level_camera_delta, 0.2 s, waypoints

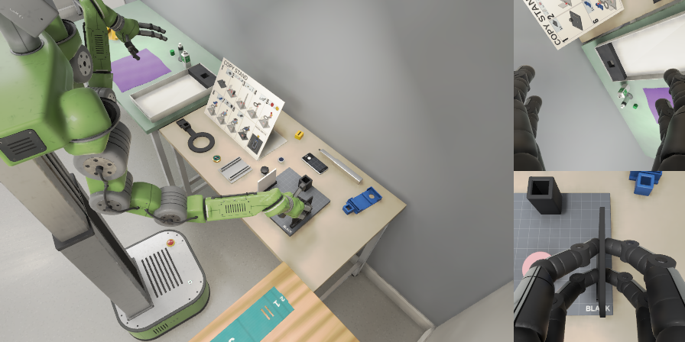R 167 1090 683, 48 77 42, 68 -2 -73, 0, tips 18 -4 146, 18 10 145, -18 9 146, -18 -5 145. L -429 763 1238, 46 79 40, -84 53 -7, 126, tips 18 74 147, 18 -74 147, -18 -74 147, -18 74 147. Base. Camera 1203, 0 79 62, 100 0 0

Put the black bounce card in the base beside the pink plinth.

R500509501499500499501t500530479i500458469m500457466r500539470 L500500500
